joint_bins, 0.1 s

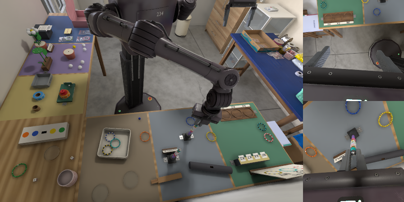R joints 105 -10 -125 51 -68 35 -160, 583 33 197, 0 0 -100, 72 70 0, 12. L joints 62 137 -26 129 -78 48 -100, 285 422 456, 41 -14 -90, -48 -88 -8, 110. Torso joints 778. Base. Camera 705 -348 794, -46 33 -82, 48 87 8

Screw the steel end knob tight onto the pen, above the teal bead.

128 128 128 128 128 127 128 1 128 128 128 128 128 128 128 255 128 128 128 128
